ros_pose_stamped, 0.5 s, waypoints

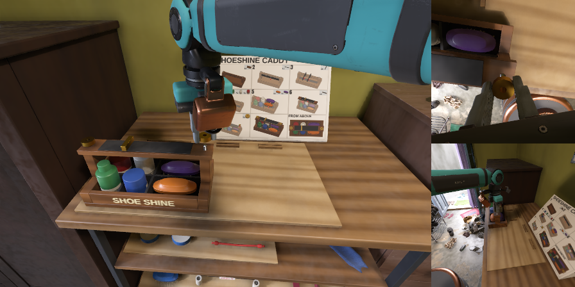R 479 553 985, 0 0 -100, 63 -78 0, 28. Camera 98 366 1245, 77 32 -55, 38 -92 -1
pose: {position: {x: 0.4787, y: 0.5530, z: 0.9853}, orientation: {x: -0.943, y: -0.333, z: -0.002, w: 0.000}}
gripper: {position: 0.0278}

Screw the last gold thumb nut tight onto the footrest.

pose: {position: {x: 0.4787, y: 0.5534, z: 0.9648}, orientation: {x: -0.981, y: -0.192, z: -0.002, w: 0.000}}
gripper: {position: 0.0004}
